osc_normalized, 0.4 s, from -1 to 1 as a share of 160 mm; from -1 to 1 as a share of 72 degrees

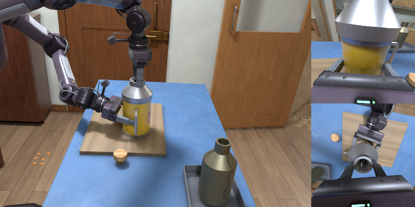R 574 -8 227, 0 0 -100, -8 100 0, 55. L 574 -8 84, 92 -34 -21, -34 -94 0, 102. Base. Camera 450 -925 613, 18 87 -46, 98 -18 5

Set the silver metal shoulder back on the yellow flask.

[-0.004, 0.003, -0.002, 0.000, 0.001, -0.073, -0.23, 0.000, 0.000, 0.000, 0.000, 0.000, 0.000, -0.67, 0.000, 0.000, 0.000]
